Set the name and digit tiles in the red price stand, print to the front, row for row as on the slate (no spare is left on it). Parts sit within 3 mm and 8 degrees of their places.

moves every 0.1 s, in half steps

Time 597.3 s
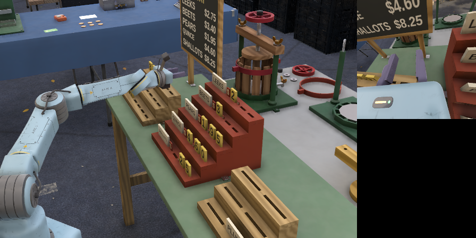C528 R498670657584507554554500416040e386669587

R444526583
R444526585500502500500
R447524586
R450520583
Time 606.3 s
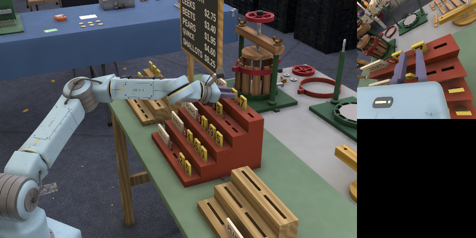C528 R540659581590530532526523406020e415652577

R467524497507524527500e466468499
R467526497509524526500e470468498
R465524497510524528500e473472496
R467524497508524529500
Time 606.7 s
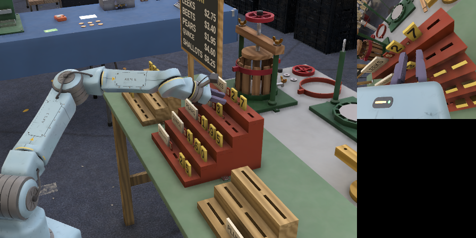C528 R533664580587546519503532405020e408645577

R466524499508524529500
R465524497508524529500
R465524497509524526500
R465524497509524526500
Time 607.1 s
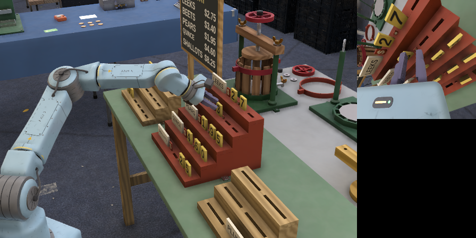C528 R526669579578563507480536409020e405643576

R464524500510524528500
R466524499510524528500
R464524500510524528500
R464524500510524528500
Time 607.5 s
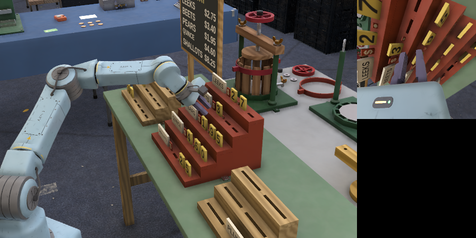C528 R518675579563577499456535417020e404641576

R466522499510524528500
R466522499508522529500
R466522501507522527500
R467522503509524526500
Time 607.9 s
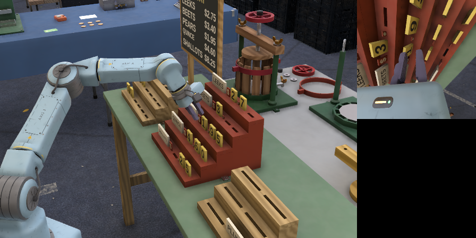C528 R511679579547588495438529427020e406638574

R472522503510524528500
R473522503510524528500
R474524505510524528500
R475524507510522528500
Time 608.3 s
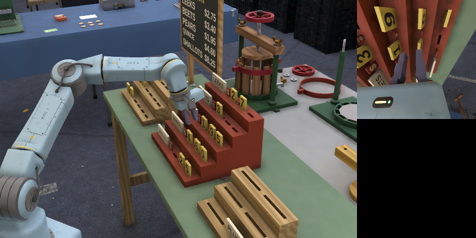C528 R504684580525597495419517444020e411635571

R482524508510522528500
R489522512509522526500
R500524513508520523500
R508524512506516517500
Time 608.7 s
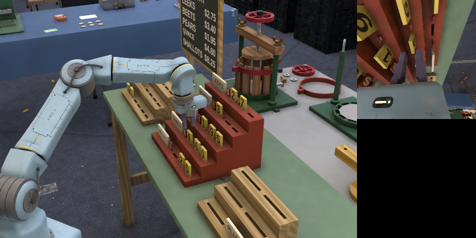C528 R501689582507600498410505457020e419634567

R509520508504508511500
R503514503501502504500
R501508502
hold
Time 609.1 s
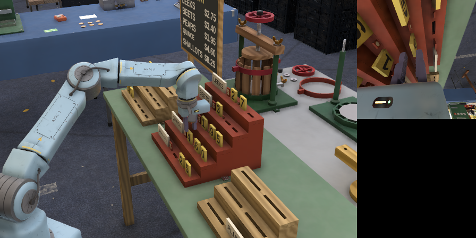C528 R502693583500600500407500462020e423636566

hold
hold
R500510500498502501500
R500522500499502503500
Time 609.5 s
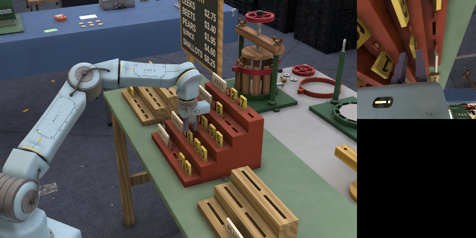C528 R502694583500600499407499463020e423636566

R503526501
R504520501
R504510501
hold
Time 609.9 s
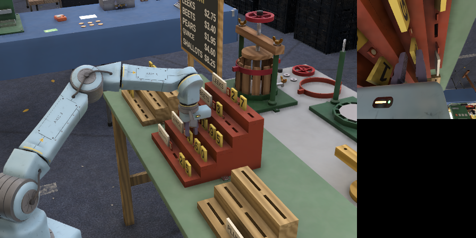C528 R503698583499600499407499463020e424639567

hold
R500500500500500500480
hold
hold
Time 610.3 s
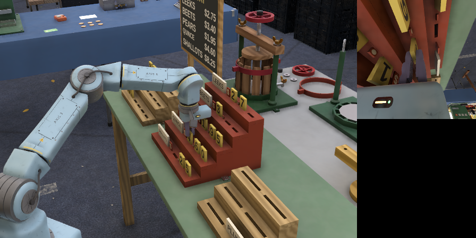C528 R503698583499600499407499463007e424639567

hold
hold
hold
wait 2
R500482500
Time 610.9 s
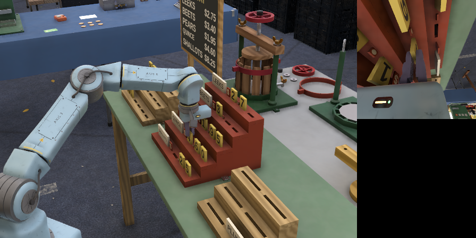C528 R503698583499600499407499463006e424639567

R496462501
R482452508e482478496
R462454519e463476504
R437472539
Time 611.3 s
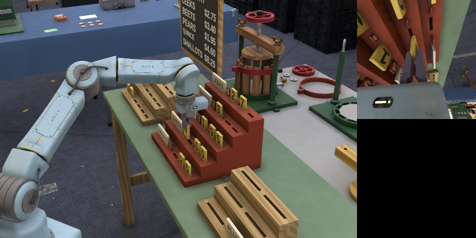C528 R499689585499600499407499463006e420634566

R421494554
R419506572500500500500
R423506577
R427510578502498499500
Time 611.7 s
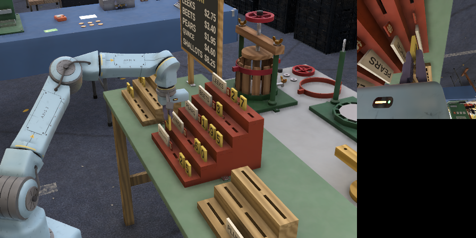C528 R482689599499600499407499463006e407632571

R427514582
R431522583
R437532581
R446548578
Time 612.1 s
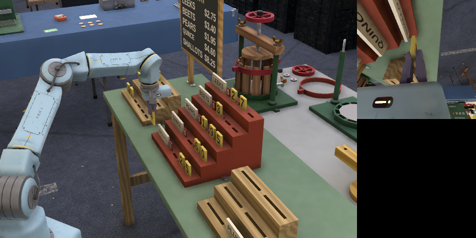C528 R467693617500600500407500463006e398636575

R454558575e484554529
R469564557e492554526
R481560538
R494540519
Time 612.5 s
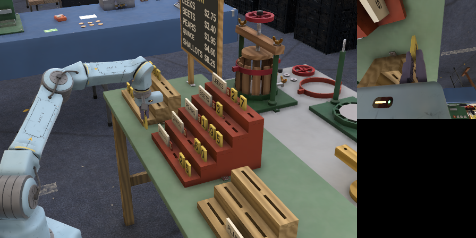C528 R460706630500600500407500462006e396647580

R498522507
hold
hold
hold
R501502497
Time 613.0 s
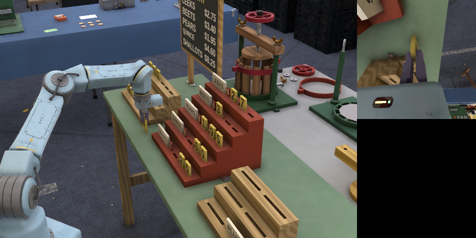C528 R459709631500600500407500463006e396648581

R501506496
R501506496499500498500
R499506498
R499508498
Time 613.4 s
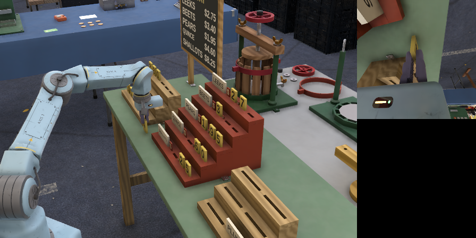C528 R459710630501600500407500463006e395649581

R501508497
R500506500
R500504500
R500500500
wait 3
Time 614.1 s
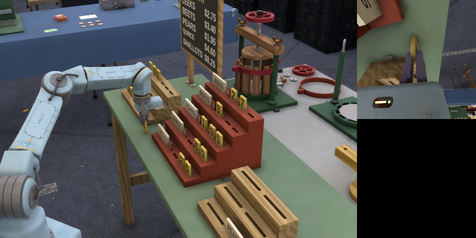C528 R459711630500600500407500463006e395649581

hold
hold
R500500500500500500510
hold
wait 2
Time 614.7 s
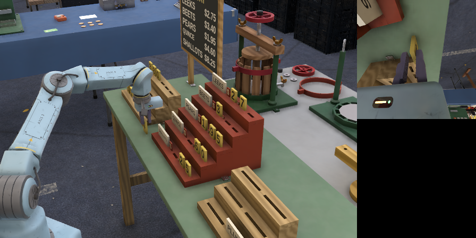C528 R459711630500600500407500463016e395649581

hold
R497500499
R495500498
R495500498
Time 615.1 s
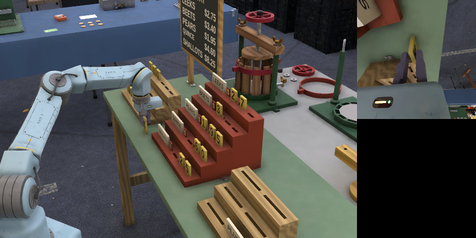C528 R459711629500600500407500463016e394649581

hold
hold
R500482500
R502462499
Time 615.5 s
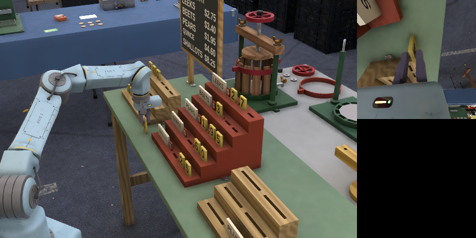C528 R459708629501600500407500463016e394648581

R505452490
R512452479
R536450471
R562452466499500503504
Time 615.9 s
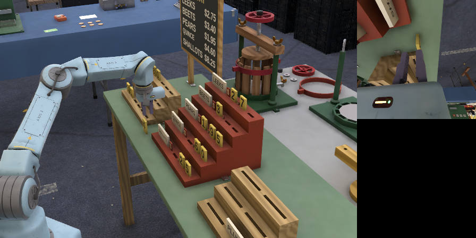C528 R464698625500600500407500463017e396641578

R575458466
R578462469
R583470470
R583482471
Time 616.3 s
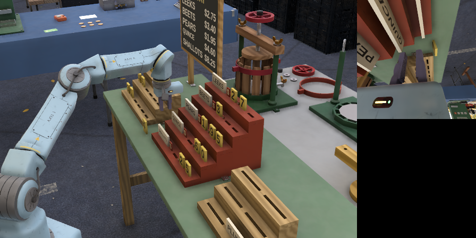C528 R482690618499600499407499463020e412640573

R564500478
R542514486
R520518495
R508512497500500500500
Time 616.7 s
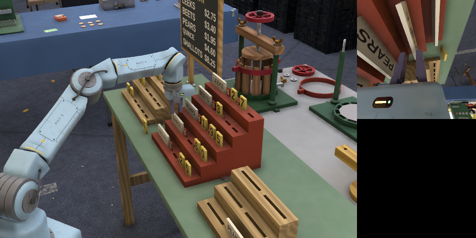C528 R490693615499600499407499462020e422643571

R500506500
hold
hold
hold
R500510500
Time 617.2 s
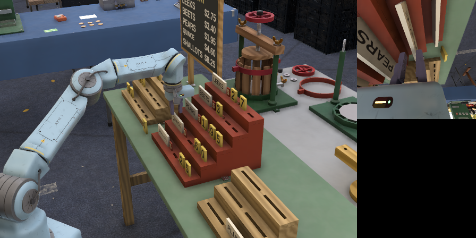C528 R490693615499600499407499462020e422643571

R500522500499500498500
R503526501
R503520503
R503510501
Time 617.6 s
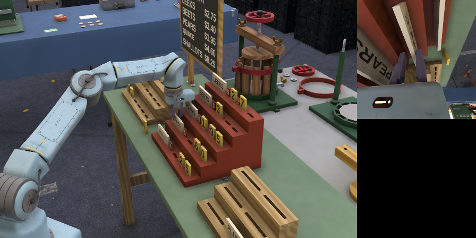C528 R490698615500600499407500463020e421645572

hold
R500500500
R500500500500502500480
hold
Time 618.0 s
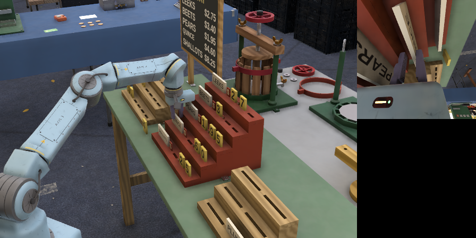C528 R490698615500600499407500463020e421646572

R500500500500500500500
hold
hold
hold
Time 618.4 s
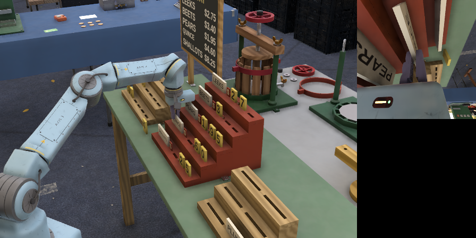C528 R490698615500600499407500463006e421646572

hold
hold
R500482500
R498462501500498500500
R489452506500490500500
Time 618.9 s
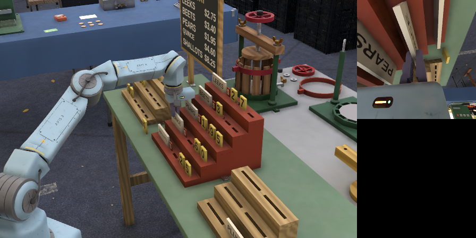C528 R490696615500600499407500463006e422644571

R479454512500482500500
R465472516500472500500
R460488518500464500500
R462500524500462500500
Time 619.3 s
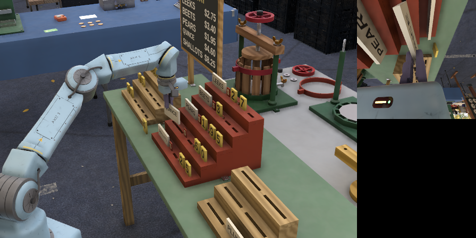C528 R483688619500600499417500445006e418640571

R469502521501462502500
R475502519501462502500
R479502520500462500500
R482504521500462500500
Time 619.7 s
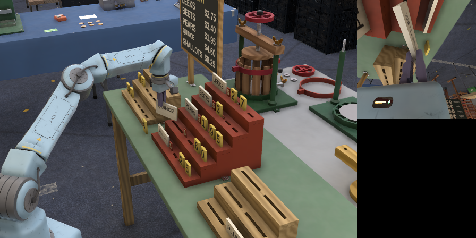C528 R478688623500600499436499423006e414640572

R484504520500462500500
R483504518500462500500
R481504519500462500500e492512509
R483504518500462500500
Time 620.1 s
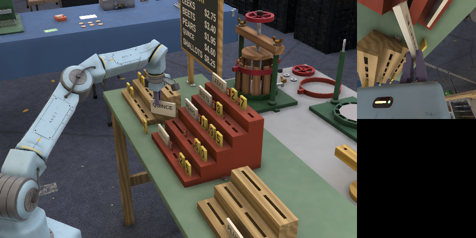C528 R474689627499600499458499409006e413642574

R486504520500462500500
R483504518500462500500
R483506518500462500500
R481506519500462500500
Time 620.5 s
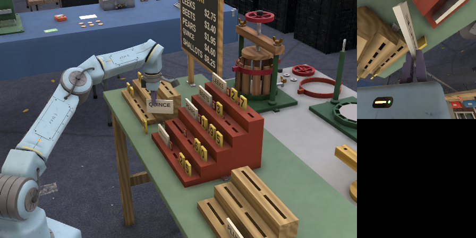C528 R470690632500600499489499401006e412644575

R484506520500462500500
R484506520500462500500
R485508518501462502500
R485510518501462502500
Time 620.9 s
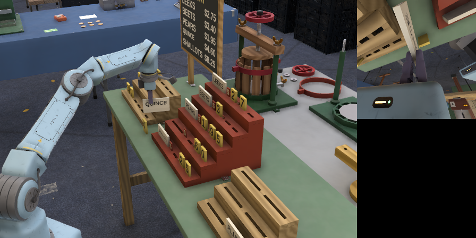C528 R466692636499600499519499402006e412646576

R488520519500466500500
R492542513500476500500
R496564508500488500500
R499566503500496500500
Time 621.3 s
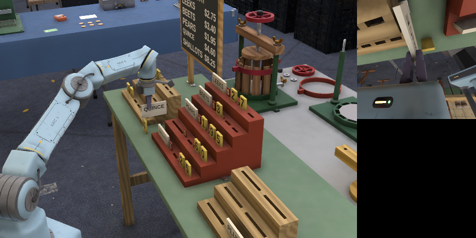C528 R464700639499600499537500407006e411650578

R500556500
R500538500
R500520500
R500508500
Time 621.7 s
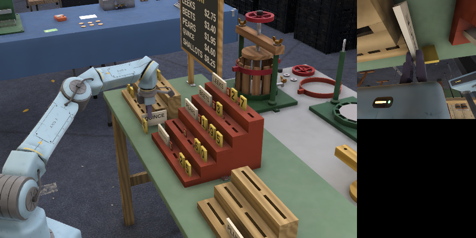C528 R464709639499600499537499407006e409654580

hold
hold
hold
R501502496
R499504492
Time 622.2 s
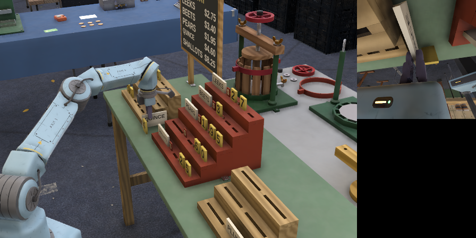C528 R464710638499600499537500407006e409654580

R499506490499500498500
R501508491
R501508496
R501506497
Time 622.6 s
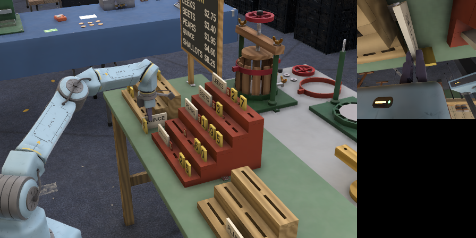C528 R464711637500600499537499407006e407653580

hold
hold
R500502500500498500510
hold
R500502500500500500500
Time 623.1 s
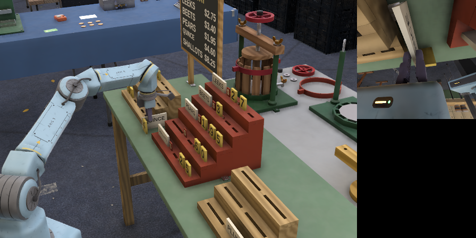C528 R464711637500600499538499407016e407653580

hold
hold
R502500495
R502500493
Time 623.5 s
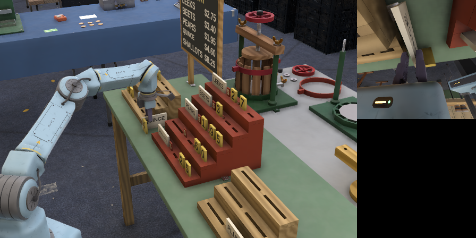C528 R465711636500600499538499407016e406653580

hold
R500500500
hold
hold
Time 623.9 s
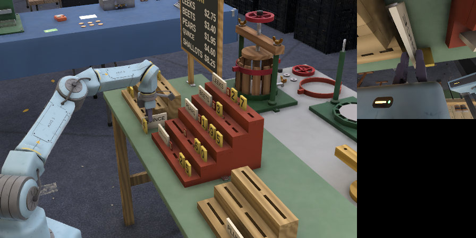C528 R465711636500600499538499407016e406653580

hold
hold
hold
hold
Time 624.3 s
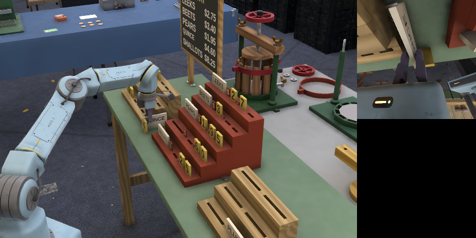C528 R465711636500600499538499407016e406653580

R500482500
R501462497500502500500
R503452490499508498500
R507454485499516496500
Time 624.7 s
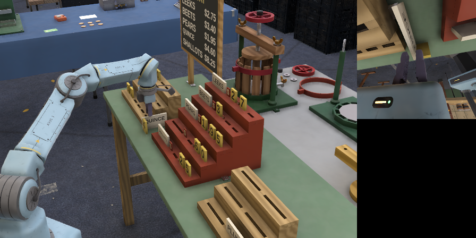C528 R465704635501600499534499406016e406650579

R510470480499526496500
R511488475498534494504
R509496478498536494500
R508496480498536494500
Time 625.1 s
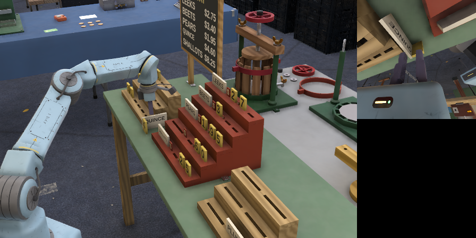C528 R467701630504600497513497401020e404646578

R509496482496536493500
R509496482496536493500
R509498482498536494500
R509496482498538494500
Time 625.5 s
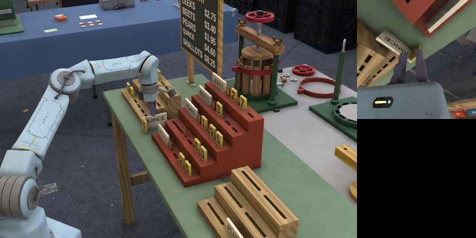C528 R469700626507600493485494401020e402646578

R507496483497538492500
R508498480496536493500
R508498480496536495500
R510498480498536494500
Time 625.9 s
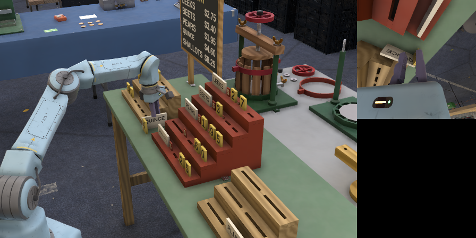C528 R471699622510599488454494411020e402646578

R508498480497536492500
R506498481496536493500e498508505
R508500480496536495500e499508503
R510500480498536494500e501506502
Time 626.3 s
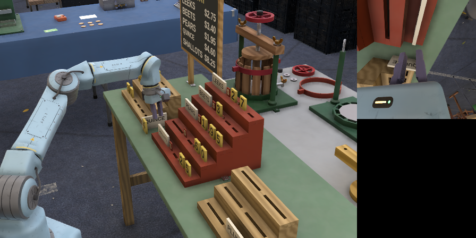C528 R473699617511598483432495427020e401647579

R509500478498536494500
R509502478497538492500
R509504476497536492500
R509506476496534495500
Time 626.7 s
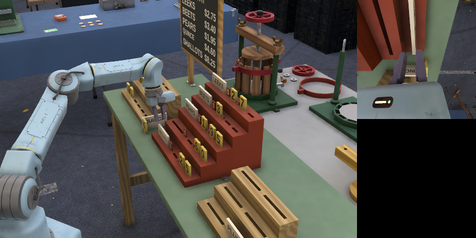C528 R475699612510597478414498449020e401647579

R509510478497530497500
R509516482499524496500
R503516490499514496500
R501514496
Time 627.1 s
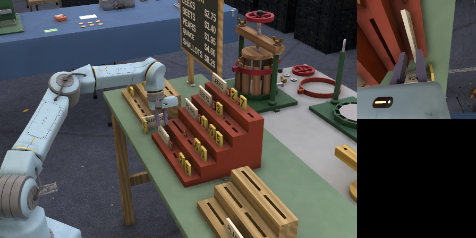C528 R476702609509596475407499463020e402649580

hold
R500502500
hold
hold
R501514502
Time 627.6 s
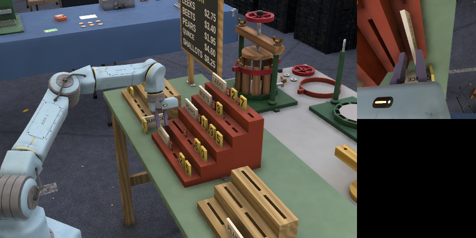C528 R476703609510596475407499462020e402649580

R503528501
R505532502
R506526500
R504514501
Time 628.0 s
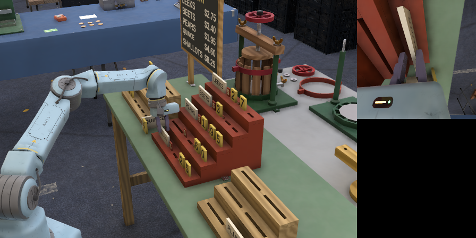C528 R477709609509596475407499462020e402653581

R501504502
hold
R500500500500500500480
hold
R500500500
